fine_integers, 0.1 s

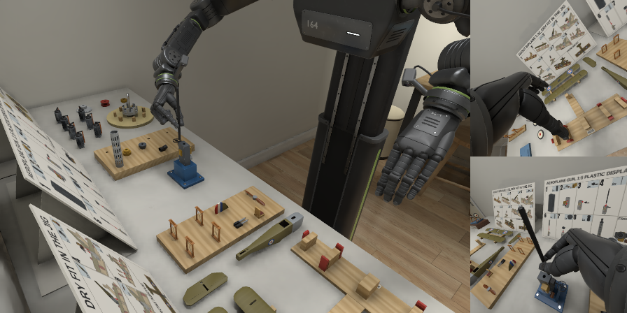R 451 -211 972, -9 76 -64, 100 7 -6, 0, tips 13 28 105, 14 43 105, 5 37 57, -8 34 51, -18 33 46. L 395 327 1076, 0 0 -100, -100 0 0, 81, tips 13 10 103, 18 -89 104, 3 -90 105, -11 -90 102, -24 -88 86. Base. Camera 884 454 1384, -59 -60 -54, -73 68 4
45062,-21112,97186,-16432,-17101,-6998,0,1268,2776,10485,1394,4308,10545,549,3699,5735,-839,3415,5118,-1810,3315,4626,39472,32724,107626,22187,-22205,-14,8060,1262,1033,10330,1776,-8902,10426,333,-8951,10525,-1056,-9012,10209,-2364,-8788,8574,0,0,0

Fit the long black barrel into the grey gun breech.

44542,-20014,96939,-15787,-17384,-6705,3,1270,3366,10295,1483,3921,10406,547,3699,5726,-846,3430,5099,-1788,3312,4622,39477,32716,107629,22192,-22211,0,8060,1262,1033,10330,1776,-8902,10426,333,-8951,10525,-1056,-9012,10209,-2364,-8788,8574,2,4,1
